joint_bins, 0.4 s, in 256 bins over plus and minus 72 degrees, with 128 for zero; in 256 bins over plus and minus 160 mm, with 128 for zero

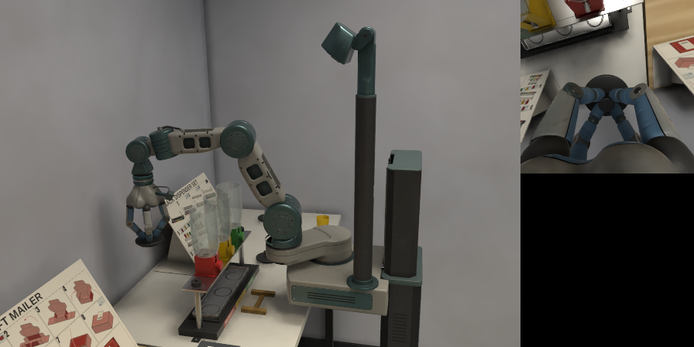R joints -44 31 19 83 -2 78 -18, 577 209 264, 0 1 -100, 84 54 1, 17, tips 0 -19 156, 18 0 156, 0 17 157, -18 0 156. Torso joints 583. Base. Camera -183 1470 851, 29 -92 -28, -96 -29 -4

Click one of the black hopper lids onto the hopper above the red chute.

139 114 117 121 114 146 142 3 128 128 128 128 128 128 128 128 128 128 128 128 127 128 128 128
